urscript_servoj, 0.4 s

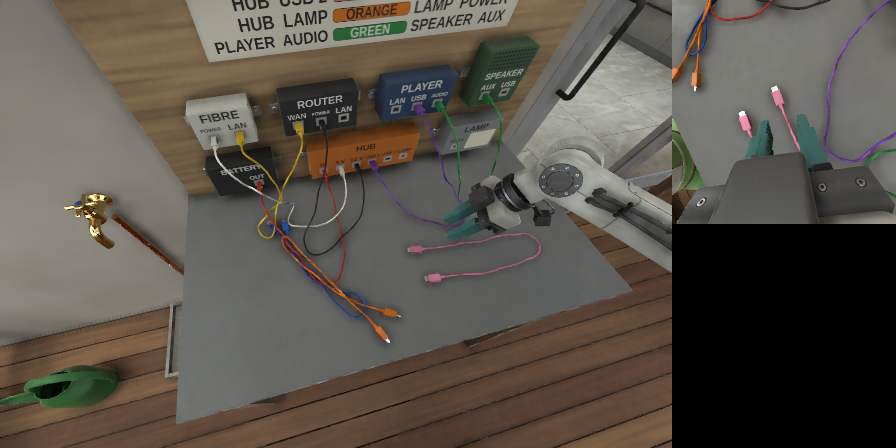R joints 87 63 -99 114 82 -72 -44, 755 -146 103, 16 46 -88, 95 -33 0, 33. Torso joints 493. Base. Head -14 57. Camera 510 178 601, 53 -13 -84, -24 -97 0
servoj([1.5139, 1.1065, -1.7353, 1.9963, 1.4282, -1.2525, -0.7761])
rq_move(166)
set_torso([0.493])
set_base([0.000, 0.000, 0.0000])
set_head([-0.2437, 0.9953])

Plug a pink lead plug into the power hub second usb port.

servoj([1.3988, 1.0739, -1.7358, 1.8945, 1.5319, -1.2542, -1.0076])
